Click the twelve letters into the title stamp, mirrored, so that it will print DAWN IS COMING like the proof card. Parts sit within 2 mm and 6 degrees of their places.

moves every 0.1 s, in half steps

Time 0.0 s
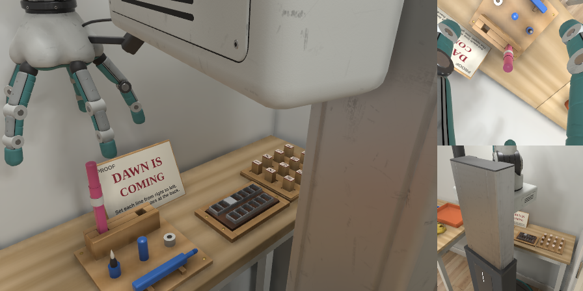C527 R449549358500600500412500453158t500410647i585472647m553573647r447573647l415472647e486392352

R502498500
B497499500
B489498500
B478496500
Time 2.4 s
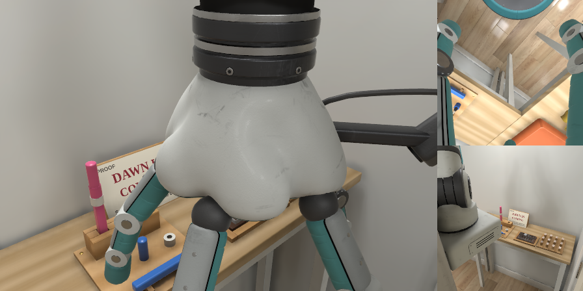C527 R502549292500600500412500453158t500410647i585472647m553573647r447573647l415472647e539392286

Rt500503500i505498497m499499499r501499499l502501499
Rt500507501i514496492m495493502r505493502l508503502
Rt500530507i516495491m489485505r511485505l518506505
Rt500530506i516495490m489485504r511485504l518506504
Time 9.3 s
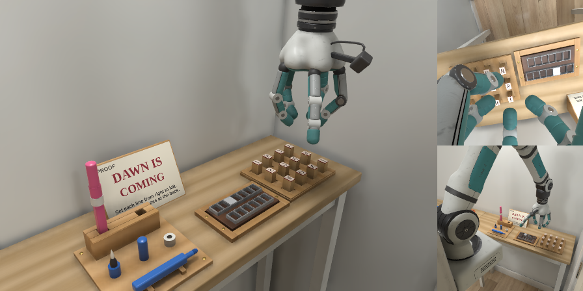C527 R537559392500600500409500542037t500474647i609465631m516522647r484522647l475492647e565424325

R502500498
hold
hold
hold
hold
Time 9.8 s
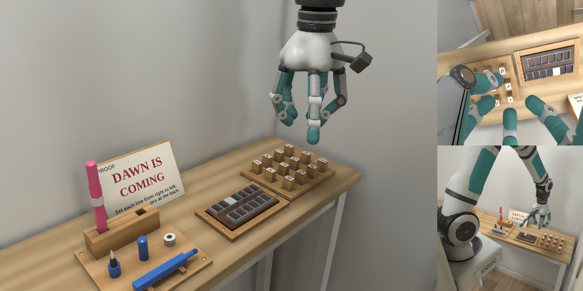C527 R537559392500600500409500542037t500474647i609465631m516522647r484522647l475492647e565424325

R532466510500508500500
R559434520500514500500
R570418522502516500500
R568420523500516500500
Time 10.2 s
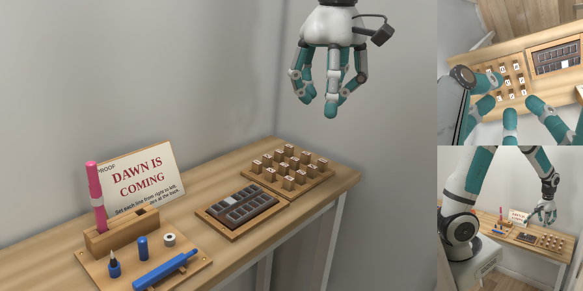C527 R547548395500600500413499549037t500474647i609465631m516522647r484522647l475492647e571420320

R566422523500518498500
R566424523500518498500
R566422523500516500500
R562428521500514500500
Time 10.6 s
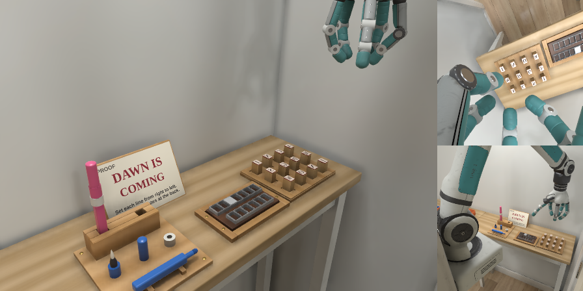C527 R561531400500600500420500560037t500474647i609465631m516522647r484522647l475492647e577417314

R538456513500510498500
R512486502
R502498498500500500500
hold
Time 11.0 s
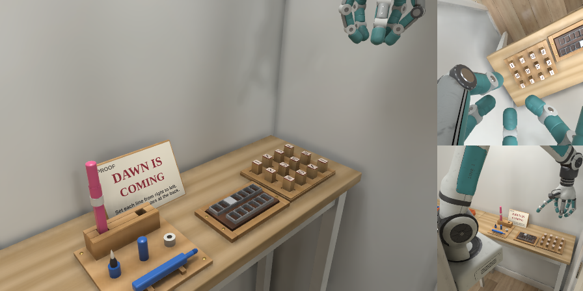C527 R566525402500600500423500564037t500474647i609465631m516522647r484522647l475492647e579416312

hold
hold
hold
R500500498
hold
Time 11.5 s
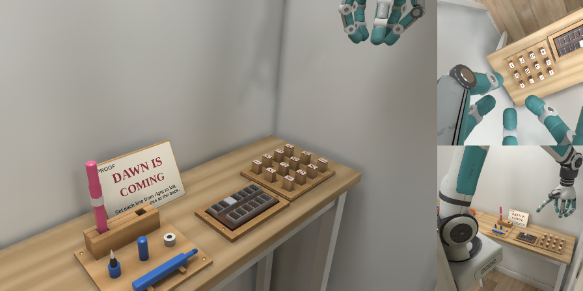C527 R566525402500600500423500564037t500474647i609465631m516522647r484522647l475492647e579416312

hold
hold
R494514503500498500500i472509516
R487534510i469510516
R480552517500496500500i470510512
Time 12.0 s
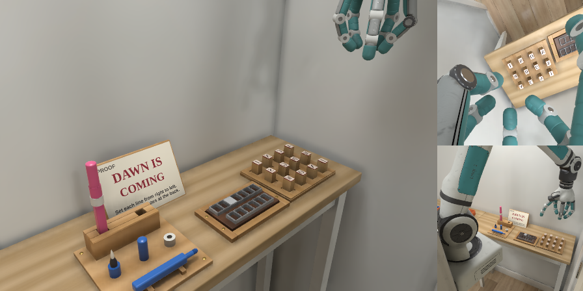C527 R564530404500600500422500563037t500474647i585473645m516522647r484522647l475492647e578417315

R475564522500494500500i481506504
R467578527500494500500i487504501
R464588529502494500500i489503501
R466592529502492500500i489503500
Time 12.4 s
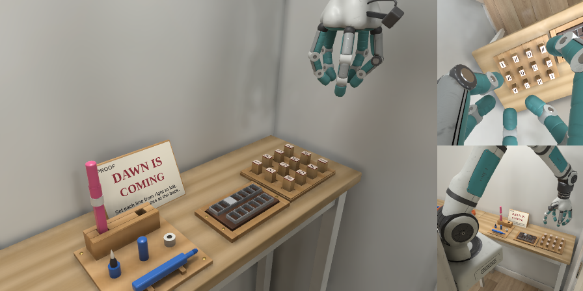C527 R556548410501600500419501559037t500474647i568478647m516522647r484522647l475492647e574424328

R467594527500492502500i489503500
R467594527500492502500i489504500
R469594527502492500500i490504500
R471596524502492500500i489504500
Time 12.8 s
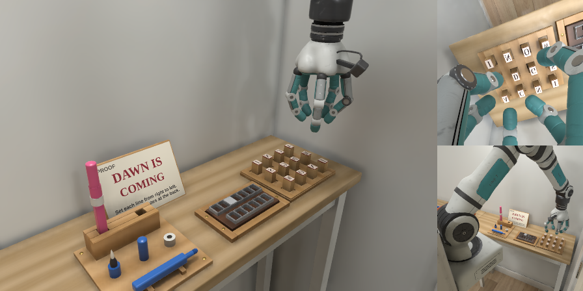C527 R549570416501600500416501554037t500474647i555482647m516522647r484522647l475492647e568437341

R475596522502494502500i489503500
R480586515502494502500i489503500
R487572510i489503500
R493556505502496500500i489504500
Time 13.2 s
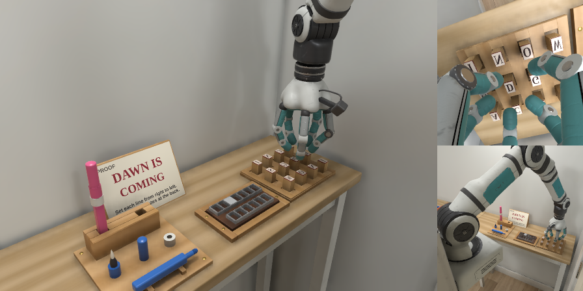C527 R545588420500600500414500550037t500474647i541486647m516522647r484522647l475492647e564450351

R498540502500496500500i489504500
R500520500i489504500
Ri489504500
hold
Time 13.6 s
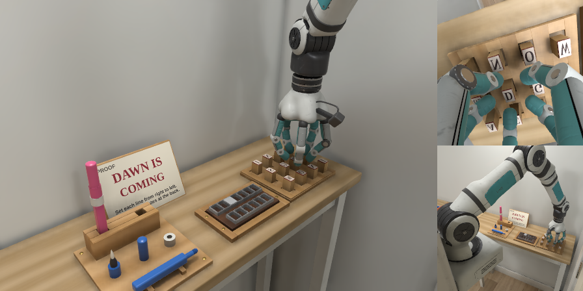C527 R544592420500600500413500549037t500474647i529491647m516522647r484522647l475492647e563454353

hold
R497504505t500502500m498498500r502498500l502501500
R491512509t500505500i496501500m496495500r504495500l506502500
R493522505t500508500i493502500m495493500r505493500l509503500
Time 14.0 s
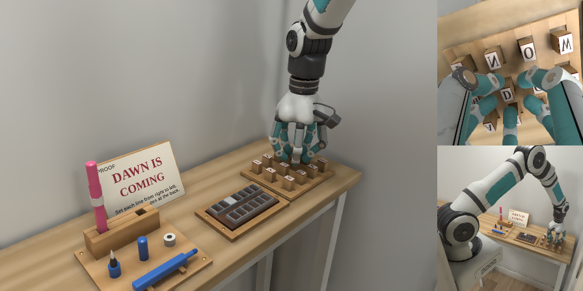C527 R543594421500600500413501549030t500477647i524492647m514519647r486519647l478493647e562456354

R498522500t500510500i490503500m494491500r506491500l511503500
R502514498t500505499i489503499m496495499r504495499l506502499
R502504500502500502500t500505500i494502499m496495499r504495499l505502499
Rt500505497i493502496m495494496r505492495l508503495
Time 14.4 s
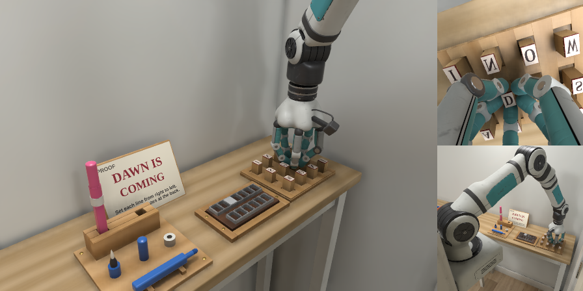C527 R543597422500600501413500549016t500483647i515495647m509512647r490514648l485495647e562459355

R502496498t500516491i482506487m487483487r513480486l522507486
R502486498t500522485i474508480m483477479r518474477l529509478
R500470498t500517490i483505489m488484487r513479484l523507485
R500458498500502500500i485504490r512479485
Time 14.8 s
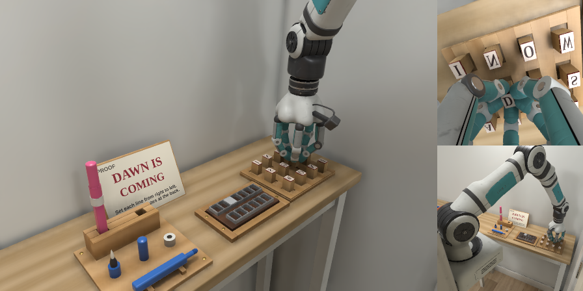C527 R543593421500600501413500549012t500485646i511497644m507509645r492513646l486496646e562456354

R497456494498504498500
R479464477498504498500r512478484
R458474460
R444486445500504498500
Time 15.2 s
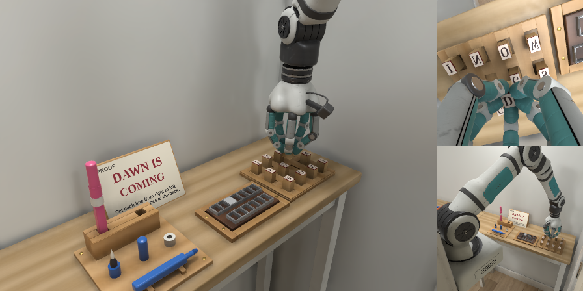C527 R537586415501600500414501551013t500485646i512497644m507509645r492513646l486495646e560450350

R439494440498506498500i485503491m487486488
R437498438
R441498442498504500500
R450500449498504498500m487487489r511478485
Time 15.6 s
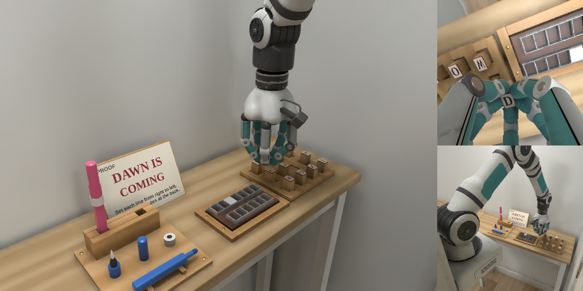C527 R523586403502600499416503555012t500485646i511497644m507508644r492514646l486495647e553447344

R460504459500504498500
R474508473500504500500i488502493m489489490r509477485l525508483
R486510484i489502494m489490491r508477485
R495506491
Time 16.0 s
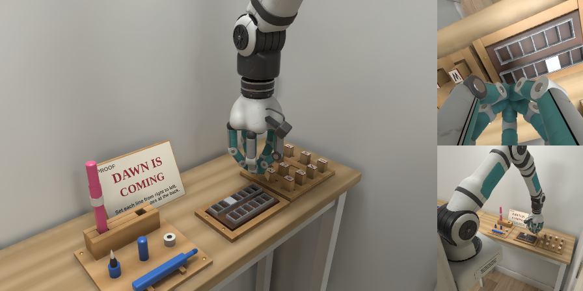C527 R517588397503600498417503556003t500489644i508496643m504506643r493508644l493497643e548447342

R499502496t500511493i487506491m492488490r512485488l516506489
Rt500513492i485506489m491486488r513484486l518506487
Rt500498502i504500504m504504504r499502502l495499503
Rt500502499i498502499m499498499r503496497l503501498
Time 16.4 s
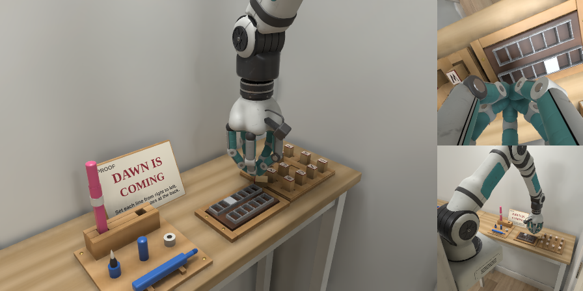C527 R517588397503600498417503556007t500487646i510496644m505508645r493510646l491497645e548447342

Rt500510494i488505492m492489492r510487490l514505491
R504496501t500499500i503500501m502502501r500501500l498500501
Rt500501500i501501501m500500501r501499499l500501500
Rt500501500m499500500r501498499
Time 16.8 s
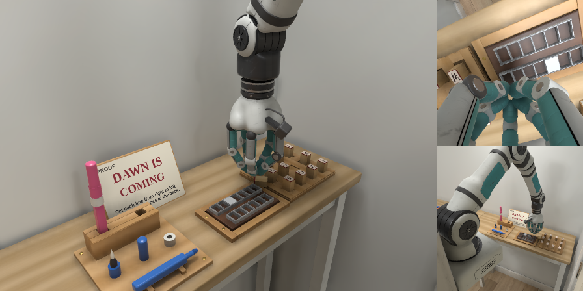C527 R517588397503600498417503556009t500487646i511496645m506509645r492511646l491497645e548447342

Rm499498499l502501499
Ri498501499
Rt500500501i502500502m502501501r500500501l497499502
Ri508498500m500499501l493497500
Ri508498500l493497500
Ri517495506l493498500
